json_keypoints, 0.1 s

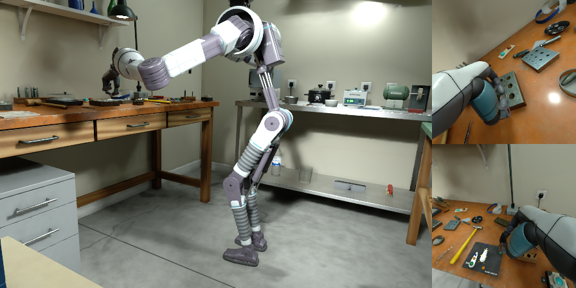R 635 -332 1177, 5 52 -85, 99 -11 0, 3, tips 21 44 153, 23 79 154, 9 56 79. L 777 332 961, 5 -1 -100, -100 8 -5, 5, tips 25 -39 134, 27 -73 135, 9 -55 81. Base. Camera -544 1629 1069, 43 -88 -21, -90 -44 4
{"right": {"points": [628.8, -394.7, 1279.4, 624.0, -331.0, 1177.2, 646.5, -333.4, 1177.2], "thumb": [21.5, 44.3, 152.6], "index": [23.3, 79.0, 154.4], "middle": [8.7, 55.7, 79.0]}, "left": {"points": [771.8, 333.6, 1080.5, 765.0, 333.5, 960.0, 789.5, 331.4, 961.2], "thumb": [24.7, -38.7, 133.7], "index": [27.4, -72.6, 135.4], "middle": [9.0, -54.9, 81.1]}, "base": [0.0, 0.0, 0.000]}

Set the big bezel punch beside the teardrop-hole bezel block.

{"right": {"points": [628.7, -395.1, 1280.1, 625.2, -331.5, 1178.0, 645.1, -333.6, 1177.9], "thumb": [25.0, 70.3, 142.6], "index": [27.3, 53.6, 145.2], "middle": [8.7, 54.9, 79.7]}, "left": {"points": [777.4, 325.2, 1071.5, 772.6, 325.0, 951.1, 793.1, 323.3, 952.1], "thumb": [25.3, -42.5, 132.0], "index": [27.8, -69.9, 133.8], "middle": [9.0, -54.9, 81.2]}}
